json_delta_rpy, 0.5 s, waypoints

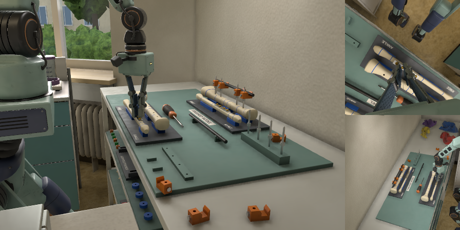R 347 89 78, 0 0 -100, -76 65 0, 8. Base. Camera 130 -842 357, 32 90 -29, 94 -34 0

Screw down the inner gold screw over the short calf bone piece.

{"arm": {"position": {"x": 0.1, "y": -0.3, "z": -0.6}, "rotation": {"roll": -0.1, "pitch": 0.0, "yaw": 0.2}, "grip": 0.11}, "base": {"forward": -0.1, "left": 0.1, "turn_left": 0.0}}
